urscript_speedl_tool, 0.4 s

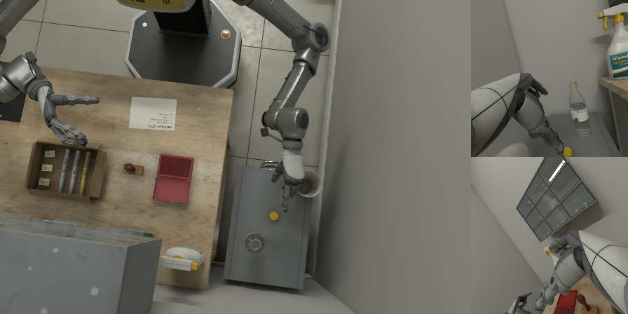R -399 1053 267, 98 14 -17, -12 -31 -94, 104, tips 9 -10 133, 25 112 135, 7 113 135, -11 113 131. L 118 1305 87, -28 73 -62, -28 56 78, 73, tips 9 10 133, 17 -111 135, 6 -47 81, -11 -44 71. Camera 1495, -1 99 15, 100 1 0

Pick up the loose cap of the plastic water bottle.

speedl(in_tool([0.000, -0.001, -0.001, 0.00, 0.00, 0.00]), a=5) # right
rq_move(0) # right
set_thumb([0.000, 0.000, 0.000]) # right
set_index([0.000, 0.000, 0.000]) # right
set_middle([0.000, 0.000, 0.000]) # right
set_ring([0.000, 0.000, 0.000]) # right
speedl(in_tool([-0.004, 0.032, 0.036, -0.14, 0.05, -0.15]), a=5) # left
rq_move(76) # left
set_thumb([0.000, 0.000, 0.000]) # left
set_index([0.000, 0.000, 0.000]) # left
set_middle([0.000, 0.000, 0.000]) # left
set_ring([0.000, 0.000, 0.000]) # left
